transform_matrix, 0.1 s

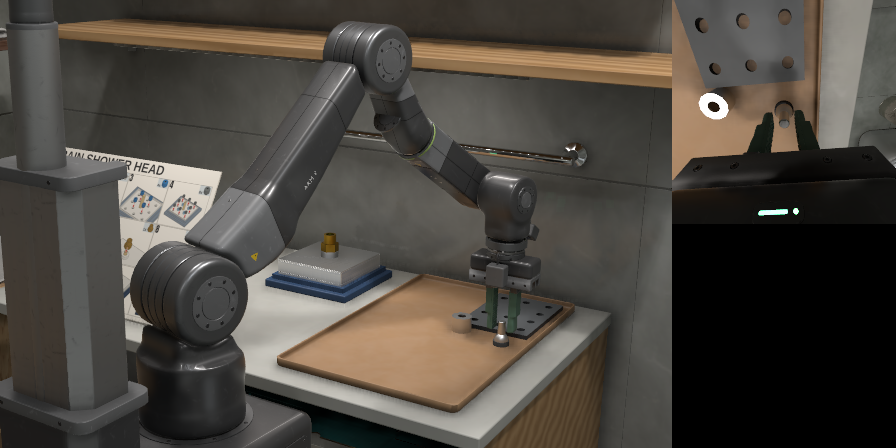R 627 -207 45, 0 0 -100, 2 -100 0, 26. Base. Camera -892 -849 677, 81 52 -27, 55 -84 1
matrix: 1.000 0.017 -0.005 0.627 0.017 -1.000 -0.002 -0.207 -0.005 0.002 -1.000 0.045; gripper: 0.026
base: 0.000 0.000 0.000

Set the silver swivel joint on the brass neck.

matrix: 1.000 0.017 -0.004 0.627 0.017 -1.000 -0.002 -0.206 -0.004 0.002 -1.000 0.045; gripper: 0.000
